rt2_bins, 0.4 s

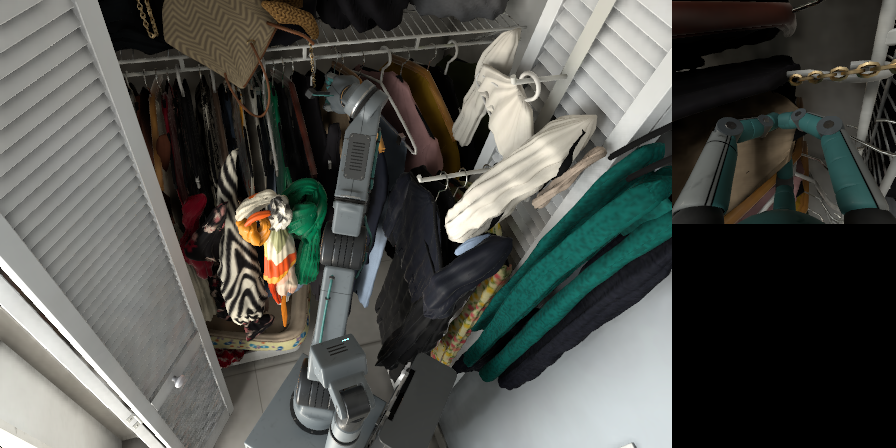R 373 -542 1456, 63 -60 -49, -16 -72 67, 6, tips 0 -11 144, 7 -4 139, -11 8 145. Camera -95 377 2222, 25 -56 -79, -87 -49 7

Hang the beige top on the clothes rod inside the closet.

0 133 123 117 128 128 128 249 128 128 128 128 128 128 128 128 128
